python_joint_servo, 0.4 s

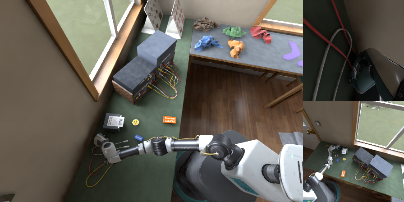R joints 39 43 41 -12 -63 25, 409 -765 1, -46 -35 -82, 60 -80 1, 1, tips 18 35 106, 19 58 107, 6 43 64, -10 41 57, -21 41 52. Torso joints 245. Base. Camera 378 -356 1054, -37 -30 -88, -68 73 3
arm.servo_j([0.688, 0.756, 0.717, -0.210, -1.092, 0.437])
arm.gripper.move(0.001)
arm.move_thumb(0.018, 0.035, 0.106)
arm.move_index(0.019, 0.058, 0.107)
arm.move_middle(0.006, 0.043, 0.064)
arm.move_ring(-0.010, 0.041, 0.057)
arm.move_little(-0.021, 0.041, 0.052)
torso.move(0.245)
base.move(0.000, 0.000, 0.000)

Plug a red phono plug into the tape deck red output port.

arm.servo_j([0.531, 0.749, 0.887, -0.439, -1.098, 0.638])
arm.gripper.move(0.000)
arm.move_thumb(0.019, 0.043, 0.102)
arm.move_index(0.020, 0.050, 0.104)
arm.move_middle(0.006, 0.044, 0.063)
arm.move_ring(-0.011, 0.042, 0.056)
arm.move_little(-0.021, 0.042, 0.051)
